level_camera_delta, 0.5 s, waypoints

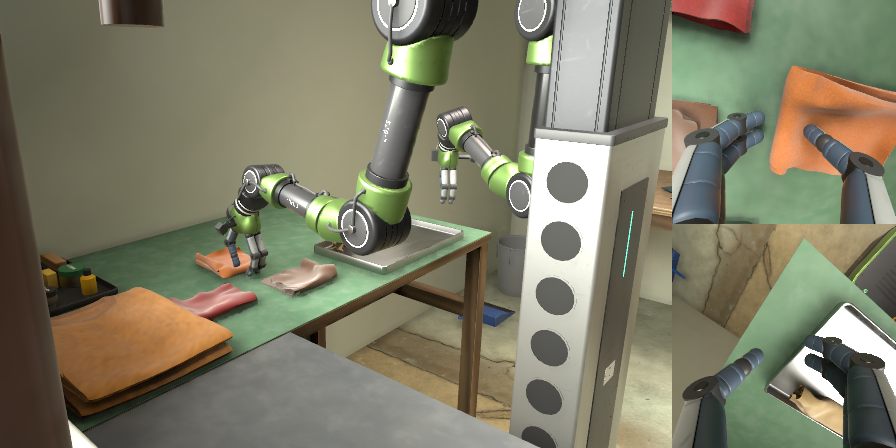R 309 430 1630, 0 100 9, -2 9 -100, 44, tips 0 -31 146, 12 30 147, -12 30 146. L -224 514 1311, -4 100 4, -75 -6 65, 43, tips 0 30 146, 12 -29 147, -12 -30 147. Base. Camera 534, 0 30 95, 100 1 0

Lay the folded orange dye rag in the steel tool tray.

R500500500500500500501t500499500i500501500 L495502505500496499481t500490500i500510500m500510500 B500500500
